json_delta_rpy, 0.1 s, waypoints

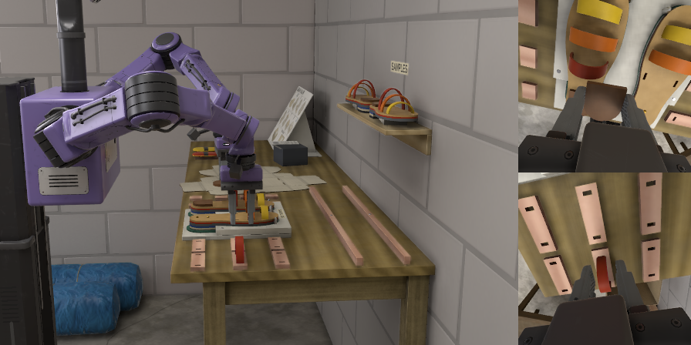R 444 -162 94, 0 1 -100, 100 -1 0, 30. L 417 127 121, 0 1 -100, 6 -100 -1, 49. Base. Camera 358 -1601 520, 9 97 -21, 100 -9 0

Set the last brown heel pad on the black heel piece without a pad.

{"right": {"position": {"x": -8.2, "y": -43.6, "z": -12.4}, "rotation": {"roll": -0.4, "pitch": 0.3, "yaw": 0.0}}, "left": {"position": {"x": -53.1, "y": -92.7, "z": -31.7}, "rotation": {"roll": -0.4, "pitch": 0.1, "yaw": 0.3}, "grip": 0.39}, "base": {"forward": -0.5, "left": 0.0, "turn_left": 0.0}}
